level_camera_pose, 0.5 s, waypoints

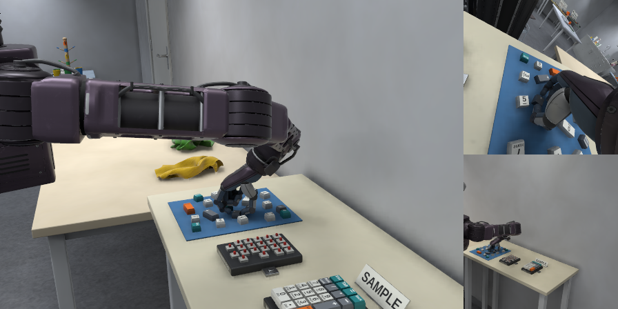R -6 423 954, 0 100 0, -97 0 23, 11, tips 14 22 91, 15 56 92, 5 36 62, -9 34 56, -18 32 50. Base. Camera 428, -1 29 96, 100 4 0
R498606489500600500403500523011t500500500i500500500m500500500r500500500l500500500 B500500500

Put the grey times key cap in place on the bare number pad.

R498606489500600500403500523007t500503500i500495500m500500499l501501499
